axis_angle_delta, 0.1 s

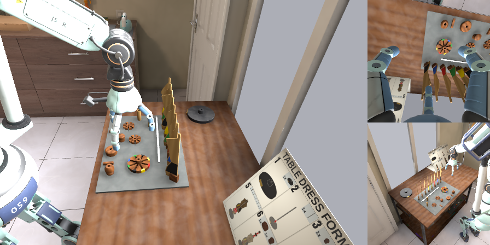R 376 172 268, 0 0 -100, -1 100 0, 129, tips 0 -72 147, 63 36 147, -63 36 147. Base. Camera 644 -310 717, -16 78 -61, 97 25 7

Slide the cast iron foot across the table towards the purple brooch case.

position: -1.4 1.6 -1.3; rotation: 0.00 0.00 1.00 1.5; gripper: 11.5; thumb: 0.0 0.7 -0.1; index: -0.9 -0.5 -0.1; middle: 0.9 -0.5 -0.1
